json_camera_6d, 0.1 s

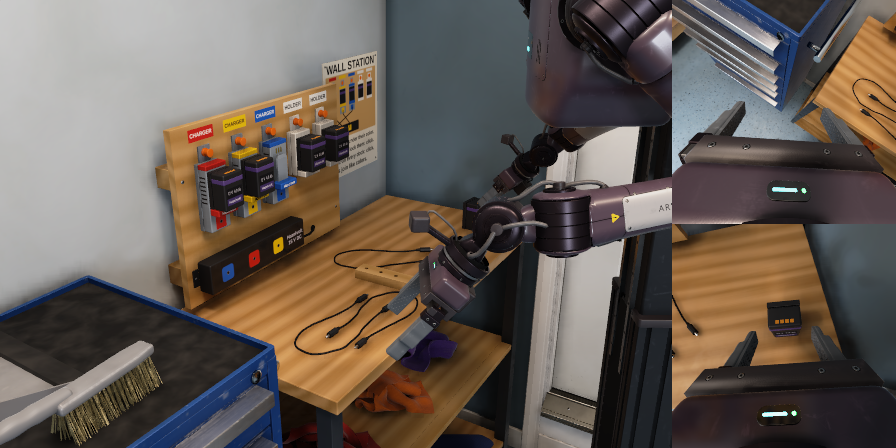R 416 -71 1801, -47 54 70, 67 -30 68, 78. L 87 145 955, -62 70 35, 9 -39 92, 110. Base. Camera 719, -3 -93 -37
{"right": {"position": [0.416, -0.071, 1.801], "rotation": [-0.572, -0.791, 0.218, 0.669, -0.296, 0.682], "gripper": 0.078}, "left": {"position": [0.087, 0.145, 0.955], "rotation": [-0.778, -0.601, -0.181, 0.086, -0.388, 0.918], "gripper": 0.110}, "base": [0.000, 0.000, 0.000]}

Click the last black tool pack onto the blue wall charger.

{"right": {"position": [0.409, -0.063, 1.812], "rotation": [-0.572, -0.791, 0.219, 0.669, -0.295, 0.682], "gripper": 0.078}, "left": {"position": [0.087, 0.145, 0.955], "rotation": [-0.779, -0.601, -0.181, 0.085, -0.387, 0.918], "gripper": 0.110}, "base": [0.000, 0.000, 0.000]}
